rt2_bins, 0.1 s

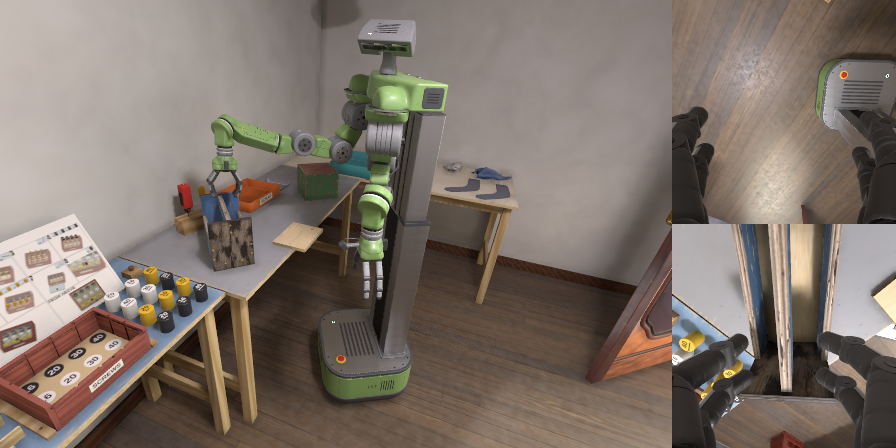R 632 -34 1071, 7 14 -99, -96 -24 -10, 60, tips 18 -38 146, 18 38 147, -18 38 147, -18 -38 147. L 172 474 1001, 0 0 -100, 0 -100 0, 126, tips 18 74 147, 18 -74 147, -18 -74 147, -18 74 147. Base. Camera 424 1272 1620, -16 -87 -47, -99 16 5

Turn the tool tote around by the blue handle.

0 129 121 124 130 138 130 133 128 128 128 128 128 128 128 128 128 128 128 128 128 128 128 128 128 128 0 128 128 128 128 128 128 128 128 128 128 128 128 128 128 128
